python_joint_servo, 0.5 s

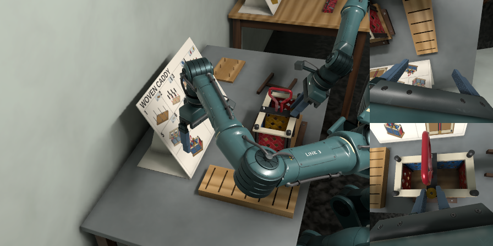R joints 115 16 -103 130 -108 66 88, 344 40 125, 44 28 -85, 55 -83 1, 24. L joints 130 70 -113 98 105 -103 27, 418 398 214, 0 0 -100, 0 100 0, 110. Torso joints 280. Base. Camera -171 993 954, 57 -52 -63, -72 -69 -8
right.servo_j([2.001, 0.274, -1.798, 2.272, -1.890, 1.160, 1.534])
right.gripper.move(0.024)
left.servo_j([2.269, 1.219, -1.966, 1.709, 1.836, -1.802, 0.473])
left.gripper.move(0.110)
torso.move(0.280)
base.move(0.000, 0.000, 0.000)

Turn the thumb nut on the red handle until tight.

right.servo_j([2.016, -0.082, -1.768, 1.963, -1.590, 1.617, 2.444])
right.gripper.move(0.023)
left.servo_j([2.268, 1.221, -1.967, 1.711, 1.835, -1.801, 0.474])
